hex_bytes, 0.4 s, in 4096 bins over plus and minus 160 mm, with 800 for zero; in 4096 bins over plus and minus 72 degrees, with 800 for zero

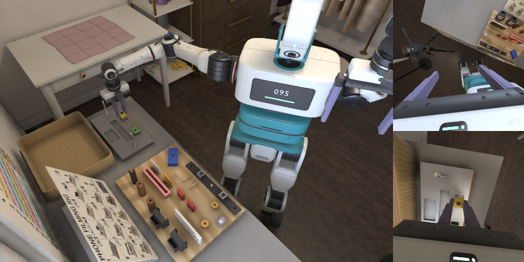R -391 984 1006, 0 100 0, 77 0 64, 29. L 398 516 490, 0 100 0, -95 0 32, 128. Base. Camera 1052, -1 75 67, 100 1 0

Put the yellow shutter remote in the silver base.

800800885800800800CF9800800800800800800000800800800
